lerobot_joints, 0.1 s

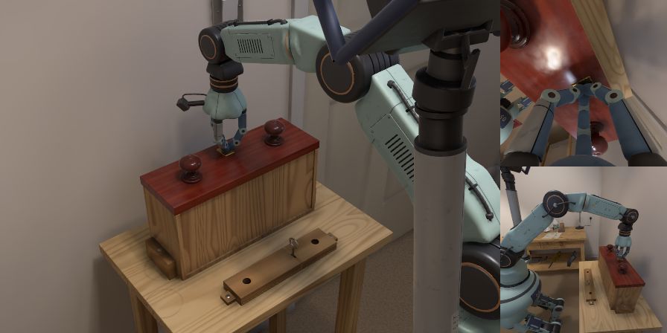R joints -4 36 61 -1 72 63, 601 41 948, 1 0 -100, 52 -86 1, 0, tips 0 -5 145, 5 2 146, -4 3 146. Torso joints 193. Base. Camera -321 671 1673, 65 -49 -58, -61 -79 -1
{"j1.pos": -4.0, "j2.pos": 36.4, "j3.pos": 60.5, "j4.pos": -1.1, "j5.pos": 72.0, "j6.pos": 63.1, "grip.pos": 0, "thumb_x.pos": 0.0, "thumb_y.pos": -5.4, "thumb_z.pos": 145.5, "index_x.pos": 5.4, "index_y.pos": 2.4, "index_z.pos": 145.8, "middle_x.pos": -4.4, "middle_y.pos": 3.0, "middle_z.pos": 145.8, "t1.pos": 192.9, "forward.pos": 0.0, "left.pos": 0.0, "turn_left.pos": 0.0}

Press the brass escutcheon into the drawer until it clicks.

{"j1.pos": -4.1, "j2.pos": 37.6, "j3.pos": 60.1, "j4.pos": -0.9, "j5.pos": 71.9, "j6.pos": 62.6, "grip.pos": 38, "thumb_x.pos": 0.0, "thumb_y.pos": 26.6, "thumb_z.pos": 119.3, "index_x.pos": -34.1, "index_y.pos": -19.3, "index_z.pos": 102.4, "middle_x.pos": 34.6, "middle_y.pos": -20.0, "middle_z.pos": 102.8, "t1.pos": 192.3, "forward.pos": 0.0, "left.pos": 0.0, "turn_left.pos": 0.0}
